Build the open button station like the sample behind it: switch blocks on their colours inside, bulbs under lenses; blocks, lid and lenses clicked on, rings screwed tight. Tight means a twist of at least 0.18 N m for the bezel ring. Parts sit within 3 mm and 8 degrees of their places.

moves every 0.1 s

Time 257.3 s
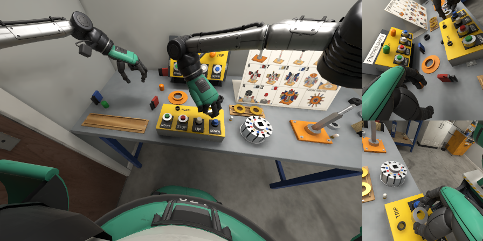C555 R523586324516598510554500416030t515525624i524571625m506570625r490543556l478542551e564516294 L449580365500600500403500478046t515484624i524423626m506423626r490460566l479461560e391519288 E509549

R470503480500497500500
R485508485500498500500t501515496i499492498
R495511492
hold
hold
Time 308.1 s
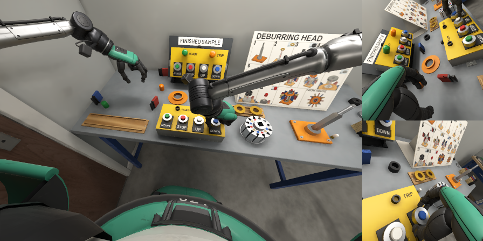C555 R533596317500600501585499552039t515519624i525573626m507574625r490543557l478541552e584510287 L449580365500600500403500478046t515484624i524423626m506423626r490460566l479461560e391519288 E509549

R501500500500438499500l501498504
R501499500500438500500r500498505l500499504e545487465
R500499500500438500500r500500504l500500503e555510459
R500499500500438500500l500500503e557520454
R502500500501441500500r500500502
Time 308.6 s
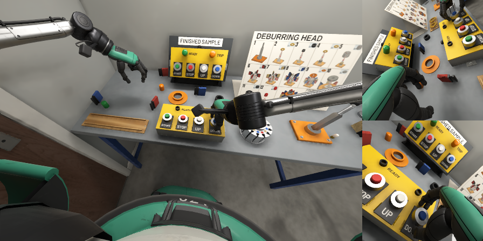C555 R532596316500600500495500600045t515517624i524577626m507577625r490542564l478540557e607509270 L449580365500600500403500478046t515484624i524423626m506423626r490460566l479461560e391519288 E509549

R502501500500446501500e522495469
R500500501500451501500l501500501
R499499502500462501500r500499501
R500499502500472501500l501500501
R501500502500479500500r500499501e488481504
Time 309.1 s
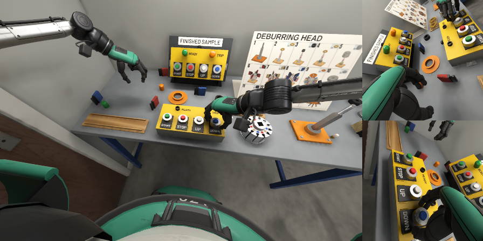C555 R532596316500600500428500569045t515517624i524577626m507577625r490540565l479539559e609501262 L449580365500600500403500478046t515484624i524423626m506423626r490460566l479461560e391519288 E509549

R501500502501480500500e501503501
R500500501501480500500
R500500500500478500500e520540496
R500499500500471500500e519552498 Le500499500
R501500500500462500500e512556503
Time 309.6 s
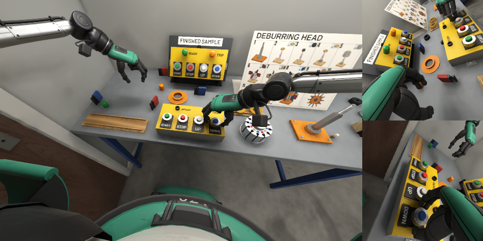C555 R532596317500600500407500537045t515517624i524577626m507577625r490540566l479539559e614512262 L449579365500600500403500478046t515484624i524423626m506423626r490460566l479461560e391518288 E509549

R501500500500455500500e500547512 Le500501501
R501499500500448500500
R499501499500442500500
R498500500500438500500e465509540
R498499500501437499500
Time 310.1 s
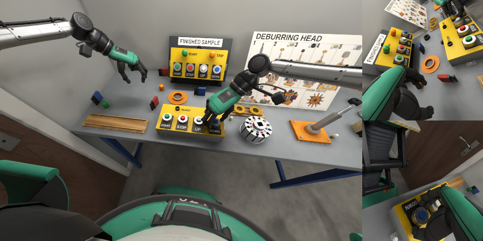C555 R533597317499600499413499450045t515517624i524577626m507577625r490540566l479539559e607528274 L449580365500600500403500478046t515484624i524423626m506423626r490460566l479461560e391519288 E509549

R499499500501437499500e456499537
R500499500501437499500
R500499500501437498500e454490528
R500499500501438498500
R500499501502438498500e465487516
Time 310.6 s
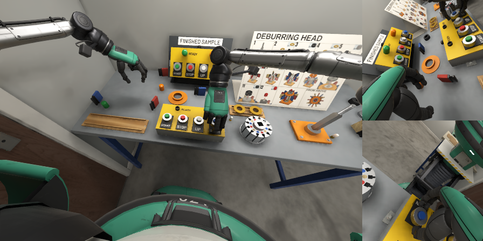C555 R532596317499600500502500400045t515517624i524577626m507577625r490540566l479539559e586527288 L449580365500600500403500478046t515484624i524423626m506423626r490460566l479461560e391519288 E509549

R501500500501443498500
R501499500501463498500
R501499501501485499500
R501500501
hold
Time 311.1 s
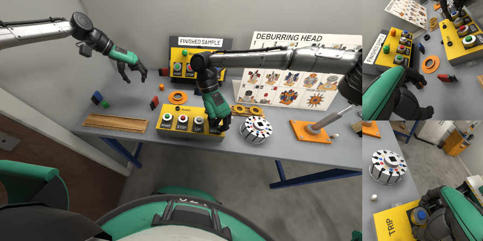C555 R533596317500600500553500415045t515517624i524577626m507577625r490540566l479539559e580525291 L449580365500600500403500478046t515484624i524423626m506423626r490460566l479461560e391519288 E509549

hold
hold
R500500500500501500500t500503500i500495499m500497500
R500500500500502500500t500505500i500494499m500495500
R500500500500503500500i500494500m500495500
R500500500500506500500t500504500i500496500m500495500
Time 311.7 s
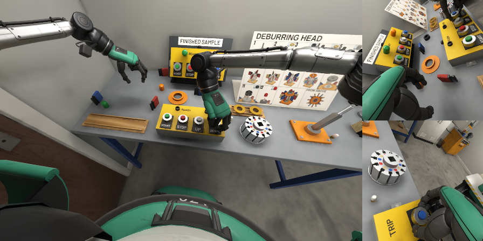C555 R533596317500600500551500414036t515521624i524572625m507573625r490540566l479539559e580525291 L449580365500600500403500478046t515484624i524423626m506423626r490460566l479461560e391519288 E509549

R500500500500515500500t500504500i500497500m500496500e503498499
R500500500500527500500t500502500i500499500m500499500
R500500500500541500500t501510498i499496499m500496498r500501498l500500498
R501500500500552500500t502517496i499492498m499492497r500500497e527506488
R501500500500559501500t503520495i499490498m499491497l501500497
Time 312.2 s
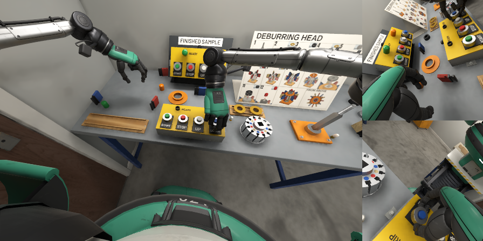C555 R533596317501600500500500400031t514524624i524570625m506570625r490540564l479539558e586526288 L449580365500600500403500478046t515484624i524423626m506423626r490460566l479461560e391519288 E509549

R501500500500560501500t503521494i499488497m499489497r500500497e540503477
R501500499500560501500r500500497l501501498
R501500499500560501500m500490497l500500498e542496467
R501500499500561501500r500500497l500500498
R501500499500561501500
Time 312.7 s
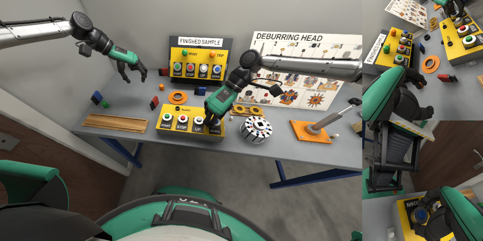C555 R533597317501600500414501449030t514524624i524570625m506569625r490540560l479540555e606526275 L449580365500600500403500478046t515484624i524423626m506423626r490460566l479461560e391519288 E509549

R501501499500560501500t503519495m500491497r500501497l500501498e532489462
R500501499501558500500e523478468
R500500499501550500500t503518495i498490498r500501498l500501498e513471477
R500500499501540501500t503517496m500492498l500501498
R500500499500534501500i499491498r500501499e501478491
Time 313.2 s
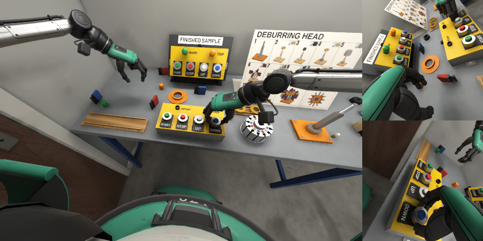C555 R533596317501600500407501536030t515524624i524570625m506569625r490541557l478541552e615515261 L449579365500600500402500478046t515484624i524423626m506423626r490460566l479461560e391519287 E509549

R500500498500532500500i499491498l500501499e503493493
R499500498500533500500t502516496m500493498r499501499
R499500499500535500500t503515497i499492499r499501499
R499500499500537501500t503514497m500494498e506536498
R499500499500544500500t504513497i499493498r500501499
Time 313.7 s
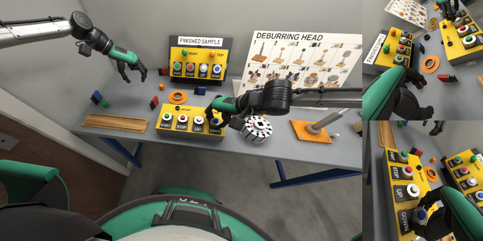C555 R533596317501600500442501581030t513523624i524569626m506569625r490542556l478542551e617519259 L449580365500600500403500478046t515484624i524423626m506423626r490460566l479461560e391519288 E509549

R500499500500554501500t505512498i499495499m500496499
R499499500501559500500t504509499i499495499m500496499
R498499500501561500500t503510498
R498499500500561500500e456508548
R498499500500561500500t502509498i499496499m500497499
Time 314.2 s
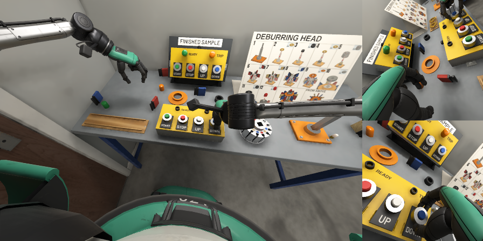C555 R533597317499600500535500594031t514523624i524569626m506569625r490543556l478542551e606529275 L449580365500600500403500478046t515484624i524423626m506423626r490460566l479461560e391519288 E509549

R498499500499561499500t503508499e450500540
R498500500499560499500i500497499m500498499r500500501e451485533
R499499500499560499500t504510498i500495499m500496499e452469526
R499499500499558499500t504512498e455469519
R499499500499541499500t504513497i499494498m500494498e472478510
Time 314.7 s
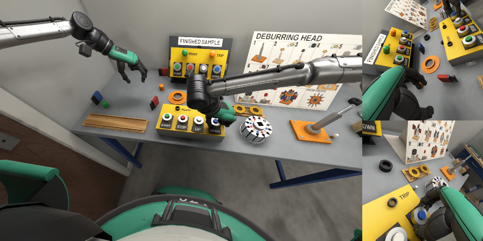C555 R533596317500600501598500520031t514523624i524570625m506569625r490543557l478542551e584521290 L449580365500600500403500478046t515484624i524423626m506423626r490460566l479461560e391519288 E509549

Rr500500499
hold
Rt504513497i499493499
Rt505518496i499491499m499492498
Rt502510498i499495499m500496499
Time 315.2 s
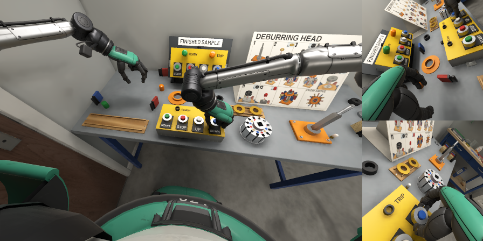C555 R533597317500600501600500504031t515523624i523570625m506569625r490543556l478542551e580519291 L449580365500600500403500478046t515484624i524423626m506423626r490460566l479461560e391519288 E509549

R499499500499499500500t500501500i500499500m500499500e498494500
R499499500500496500500t500499500i500501499m501501500e497487499
R499499500500491500500t500498500i500502500m500502500e498485498
R500499500499479500500t500498500i500502500m500502500
R500500500499461499500t500497500i500502500m500503500
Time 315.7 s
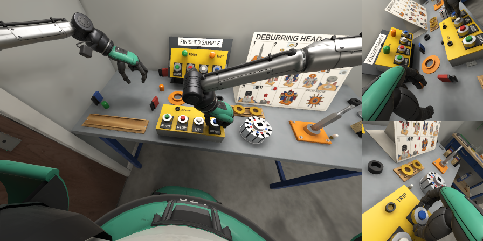C555 R533597317500600501599500517035t514521624i523572625m506571625r490543556l478542551e580514290 L449580365500600500403500478046t515484624i524423626m506423626r490460566l479461560e391519288 E509549

R500500500500445499500t500495500i500505500m500506500r500498502l500499501
R500499500500439500500i500504500r500498506l501498505
R501499499500438500500t501497500m500503500r500500505l500499504
R501499499500438500500t501499500r500499504l501498504e544489466
R501500499500437500500r500500502l501498503
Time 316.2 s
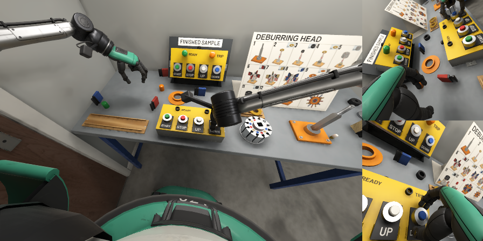C555 R533597317500600500539500592045t515517624i523576625m506577626r490541561l478540555e597508279 L449580365500600500403500478046t515484624i524423626m506423626r490460566l479461560e391519288 E509549

R500500500500437500500r500500502l501498503
R501499500501439500500r500500502l500500502
R501500500501444500500r500500502e520489470
R500501499500449500500r500500502l500500501
R500500501500460500500r500500502l500500502
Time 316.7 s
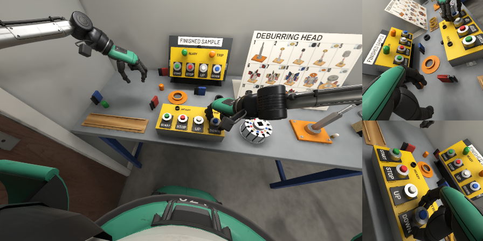C555 R532597316501600500442501582045t515517624i523576625m506577626r490541564l478539558e610503263 L449580365500600500403500478046t515484624i524423626m506423626r490460566l479461560e391519288 E509549

R501499502500471501500e489479500
R501499502500478501500e498495500
R501499502500480500500e510517499
R500500501500479500500
R500500500500477500500e520544497
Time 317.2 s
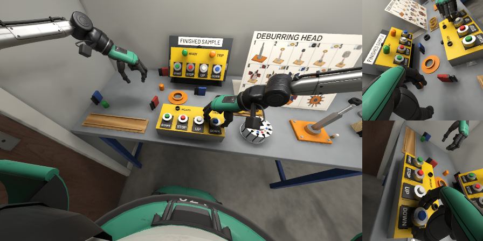C555 R533597317501600500414501551045t515517624i523576625m506577626r490541566l478539560e610504263 L449580365500600500403500478046t515484624i524423626m506423626r490460566l479461560e391519288 E509549

R500500500500470500500
R501500499500462500500
R500500499500456500500
R499500499500448500500e484523526
R499500499500441500500
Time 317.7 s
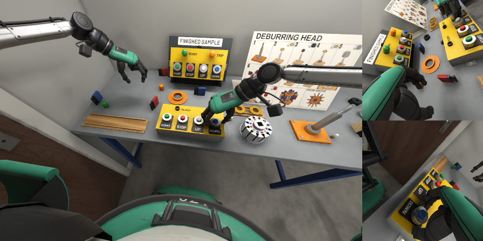C555 R533597317501600500401501488043t515517624i523576625m506574625r490541566l478539560e612521268 L449580365500600500403500478046t515484624i524423626m506423626r490460566l479461560e391519288 E509549

R498500499500437500500m500503500e464509539
R498499500500437499500m500502500
R499499501500437499500e455501536
R500500500500437498500
R500500500501437498500e457497526
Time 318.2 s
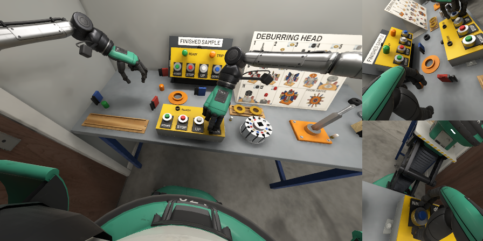C555 R533596317499600500464499407045t515517624i523576625m506577625r490541566l478539560e593525285 L449580365500600500403500478046t515484624i524423626m506423626r490460566l479461560e391519288 E509549

R499499500501437498500
R500500500501437498500e465491515
R500499501501442498500
R501499501501463498500m500499500
R501500500501485499500
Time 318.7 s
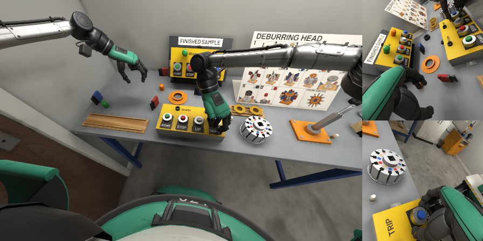C555 R532596317500600499555500416045t515517624i523576625m506577625r490541566l478539560e579523291 L449580365500600500403500478046t515484624i524423626m506423626r490460566l479461560e391519288 E509549

hold
hold
hold
hold
R500500500500501499500t500503500i500497500m500497500
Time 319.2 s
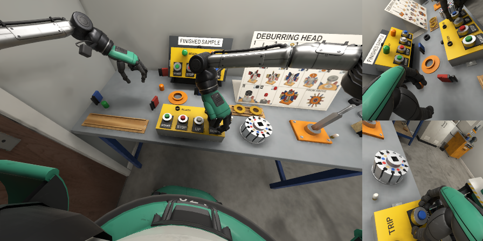C555 R533596317500600500556500417045t515517624i523576625m506576625r490541566l478539560e579522291 L449580365500600500403500478046t515484624i524423626m506423626r490460566l479461560e391519288 E509549

R500500500500502500500t500505500i500495500m500495500
R500500500500503500500m500495500
R500500500500506500500t500504500i500495500m500495500
R500500500500515500500t500504500e503500499
R500500500500527500500t500504499l501500499
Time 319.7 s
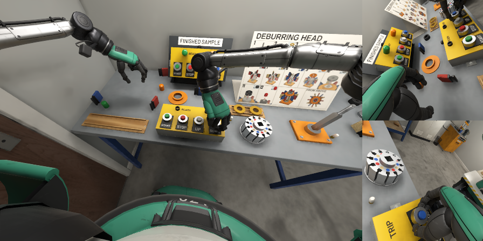C555 R533596317500600500543500410034t515522625i524571626m506571626r490541566l478539560e579523291 L449580365500600500403500478046t515484624i524423626m506423626r490460566l479461560e391519288 E509549

R501500500500541500500t501512498i499495499m500495498r500500498l501501498e518504493
R501500500500553501500t502519495i499491497m500491496r500500497l501500497
R501500500500559501500t502520495i499490498m500491497e535504483
R501500500500561501500t503521494i499488497m500490497r500500497l501500497
R501500500500561501500r500500497e542499473
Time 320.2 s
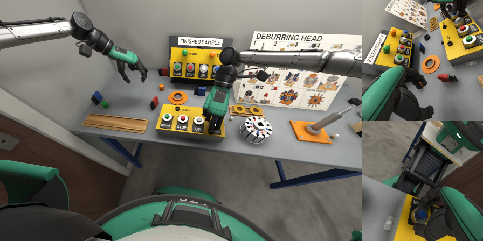C555 R533597317501600500454500411030t514524624i524570625m506569625r490541562l479539556e592525285 L449580365500600500403500478046t515484624i524423626m506423626r490460566l479461560e391519288 E509549

R501500499500561501500l501500497
R501500499500561501500t504520495r500500497l500500498e541495465
R500500499500560500500
R500500499501559500500t504518495i498490497r500501497l500501498e530485464
R501501499501556501500t504516496i498491498m500492498
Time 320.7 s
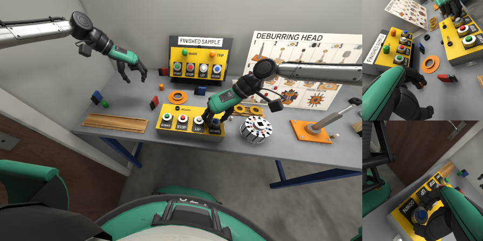C555 R533597317502600500400502494030t515524624i524569625m506569625r491541558l479540553e611522269 L449580365500600500403500478046t515484624i524423626m506423626r490460566l479461560e391519288 E509549

R500501499501547501500t503515496i498492498l500501498e514477477
R500501499501537501500t503515497m500493498r499501498
R500500499500531500500l500501499
R500500499500529500500t503517496i499491498m499492497r499501499l500501499
R500501499500528500500e497482497
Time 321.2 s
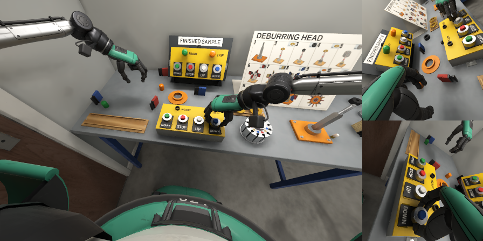C555 R533597317501600500415501553030t516524624i524569625m506568625r490542556l478541551e613509261 L449580365500600500403500478046t515484624i524423626m506423626r490460566l479461560e391519288 E509549

R499500498500529500500e504504496
R499500499500530501500e510522495
R500500500500530501500e511529497
R500500500500536500500t504516496m501493498r500501499e507537501
R499500500500548500500e497536514
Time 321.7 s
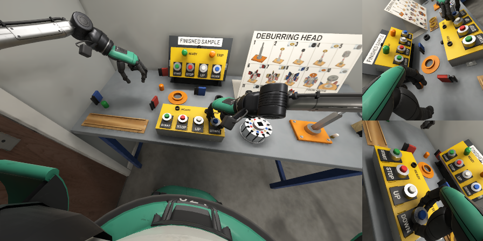C555 R533597317501600499455501589030t515524624i524569625m506568625r490543556l478541551e616519260 L449580365500600500403500478046t515484624i524423626m506423626r490460566l479461560e391519288 E509549

R499499500501558500500
R499499500501561500500
R499499500500561500500e460508546
R499499500500561500500e454505545
R499499500500562500500e452507540
